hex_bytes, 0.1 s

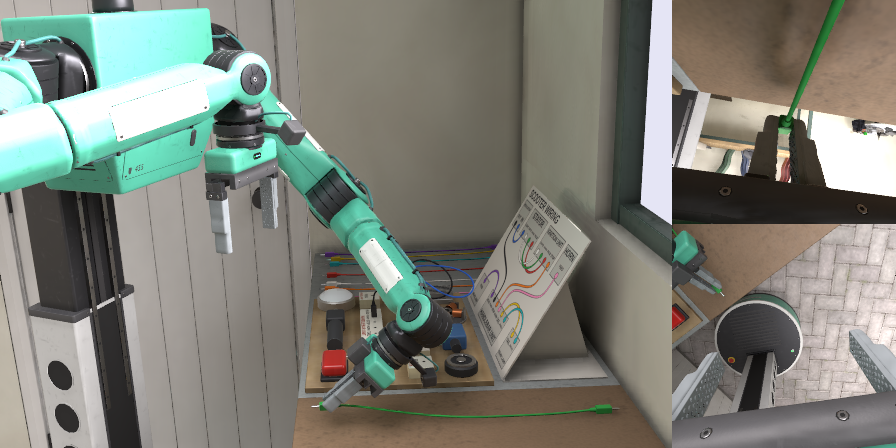R -136 296 1025, 0 100 0, -43 0 -90, 110. L -40 639 1169, -76 65 0, 0 0 -100, 11. Base. Camera 671, -1 27 96, 100 5 0

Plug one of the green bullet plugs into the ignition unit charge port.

8008008008008008000006F079C784800800800FF0800800800
